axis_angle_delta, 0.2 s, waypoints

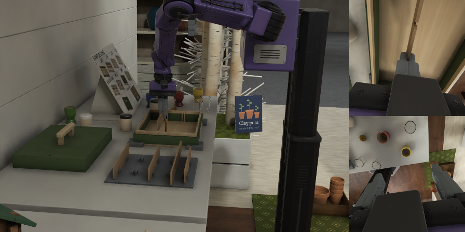R 341 -422 321, 0 0 -100, 0 -100 0, 94. L 413 87 70, 0 0 -100, -100 2 0, 3. Base. Camera 221 1701 533, 9 -96 -28, -100 -10 2

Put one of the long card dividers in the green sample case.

right position: 0.0 0.0 0.0
left position: 0.0 0.0 -0.2; rotation: 0.98 0.04 0.20 0.2; gripper: 0.0
base: 0.0 0.0 0.0
